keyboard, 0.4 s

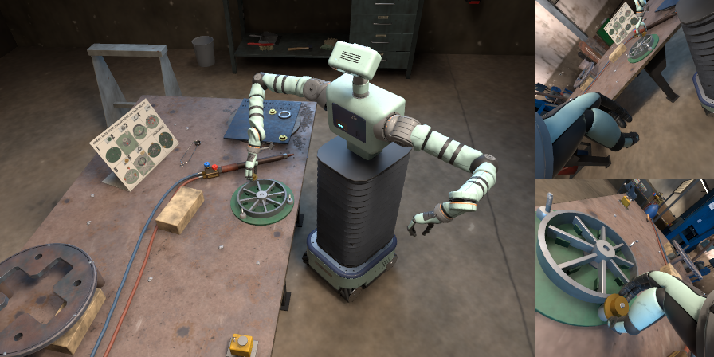R -160 1304 1478, 1 100 1, -44 1 -90, 36, tips 13 14 104, 20 65 105, 5 61 104. L 452 1119 926, 0 100 0, 98 0 -19, 19, tips 13 -24 104, 18 -56 106, 3 -55 105. Base. Camera 1361, -4 67 74, 100 7 0

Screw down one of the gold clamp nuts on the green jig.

R> a1 q27 middle 0 1 0
